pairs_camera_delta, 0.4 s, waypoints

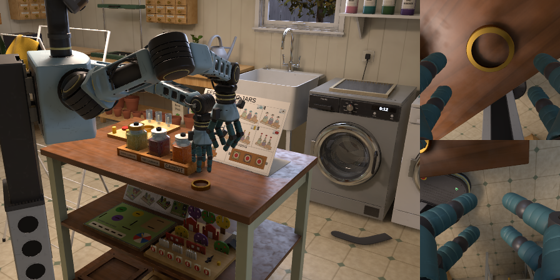R 46 12 1293, -1 94 34, 76 23 -61, 22, tips 19 -19 131, 19 19 131, -19 19 131, -19 -19 131. L -31 85 1495, -3 94 33, 21 33 -92, 79, tips 19 48 131, 19 -48 131, -19 -48 131, -19 48 131. Base. Camera 678, 1 -94 -34

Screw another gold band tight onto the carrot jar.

R: position x=+0 y=+0 z=+0 grip=+1 thumb thumb_x=+0 thumb_y=-1 thumb_z=+0 index index_x=+0 index_y=+0 index_z=+0 middle middle_x=+0 middle_y=+0 middle_z=+0 ring ring_x=+0 ring_y=+0 ring_z=+0 | L: position x=+1 y=+41 z=+13 rotation rx=+0.2 ry=+0.2 rz=-1.3 grip=+1 thumb thumb_x=+0 thumb_y=+0 thumb_z=+0 index index_x=+0 index_y=+0 index_z=+0 middle middle_x=+0 middle_y=+0 middle_z=+0 ring ring_x=+0 ring_y=+0 ring_z=+0 | base forward=+0 left=+0 turn_left=+0.0
